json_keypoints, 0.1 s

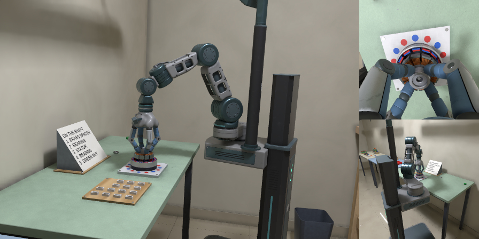R 314 451 92, 0 0 -100, 79 -61 1, 29, tips 0 -23 156, 25 0 157, 0 25 158, -24 0 157. Base. Camera -429 1643 456, 43 -89 -16, -89 -45 5
{"arm": {"points": [313.5, 451.1, 212.2, 294.4, 465.7, 92.1, 333.5, 435.7, 92.4], "thumb": [0.0, -23.3, 156.1], "index": [24.6, 0.0, 156.8], "middle": [0.0, 25.0, 157.5], "ring": [-23.6, 0.0, 157.0]}, "base": [0.0, 0.0, 0.000]}

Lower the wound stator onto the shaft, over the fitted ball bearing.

{"arm": {"points": [312.8, 450.4, 198.0, 299.7, 460.6, 78.0, 327.0, 439.7, 78.1], "thumb": [0.0, -6.5, 147.4], "index": [-3.4, 2.0, 140.8], "middle": [-1.0, -6.0, 139.5], "ring": [5.4, 2.0, 141.0]}}
